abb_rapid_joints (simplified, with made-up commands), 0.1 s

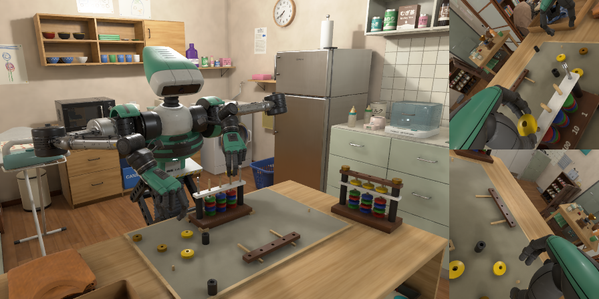R joints 110 71 -96 106 91 -56 5, 548 -259 147, 0 0 -100, 86 50 1, 46, tips 15 16 124, 23 77 125, 7 77 126, -10 41 66, -21 39 59. L joints 116 46 -93 128 72 -71 63, 437 30 176, 0 0 -100, -91 42 0, 31, tips 15 -23 125, 24 -68 125, 6 -69 125, -10 -42 56, -22 -41 51. Torso joints 207. Base. Camera 1298 -607 557, -78 56 -27, 59 81 -2
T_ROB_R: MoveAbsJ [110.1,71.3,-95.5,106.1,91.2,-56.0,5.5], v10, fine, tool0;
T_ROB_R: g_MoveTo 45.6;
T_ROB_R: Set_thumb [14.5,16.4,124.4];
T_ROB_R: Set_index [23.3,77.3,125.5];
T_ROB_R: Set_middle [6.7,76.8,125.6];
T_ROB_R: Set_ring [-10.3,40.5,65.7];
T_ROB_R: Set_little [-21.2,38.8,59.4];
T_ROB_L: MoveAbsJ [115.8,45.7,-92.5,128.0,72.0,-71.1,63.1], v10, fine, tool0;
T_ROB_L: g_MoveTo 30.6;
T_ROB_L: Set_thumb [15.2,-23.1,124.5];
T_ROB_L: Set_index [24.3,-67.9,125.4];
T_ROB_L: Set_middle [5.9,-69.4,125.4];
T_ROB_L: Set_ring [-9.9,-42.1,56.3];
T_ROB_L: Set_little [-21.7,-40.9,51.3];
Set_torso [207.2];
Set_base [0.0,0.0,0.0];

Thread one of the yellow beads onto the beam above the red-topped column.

T_ROB_R: g_MoveTo 45.8;
T_ROB_R: Set_thumb [14.5,16.1,124.4];
T_ROB_R: Set_index [23.3,77.2,125.5];
T_ROB_R: Set_middle [6.6,77.4,125.6];
T_ROB_R: Set_ring [-10.4,40.6,65.7];
T_ROB_R: Set_little [-21.6,38.7,59.5];
T_ROB_L: MoveAbsJ [113.6,45.8,-94.1,128.8,68.5,-69.9,64.3], v100, fine, tool0;
T_ROB_L: g_MoveTo 15.8;
T_ROB_L: Set_thumb [16.2,-38.5,121.0];
T_ROB_L: Set_index [23.1,-59.7,123.7];
T_ROB_L: Set_middle [5.9,-62.0,123.3];
T_ROB_L: Set_ring [-10.0,-42.3,55.9];
T_ROB_L: Set_little [-21.3,-41.0,51.4];
Set_base [0.1,0.0,0.0];
